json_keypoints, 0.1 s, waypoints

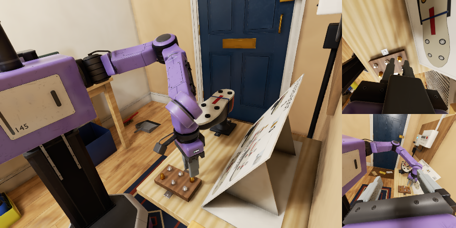R 364 -90 1174, -6 99 -15, 90 12 41, 94. L 527 255 850, 0 0 -100, 93 -36 0, 26. Camera 827 -36 1293, -67 55 -50, 69 71 -14
{"right": {"points": [370.4, -208.0, 1192.3, 312.1, -96.2, 1150.3, 415.2, -83.0, 1197.1]}, "left": {"points": [526.7, 254.9, 970.1, 547.9, 246.7, 850.1, 505.4, 263.2, 850.1]}}

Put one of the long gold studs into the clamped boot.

{"right": {"points": [371.4, -207.9, 1192.7, 313.0, -96.2, 1150.7, 416.1, -83.0, 1197.5]}, "left": {"points": [528.3, 251.5, 943.1, 550.8, 243.1, 823.3, 508.2, 259.4, 822.9]}}
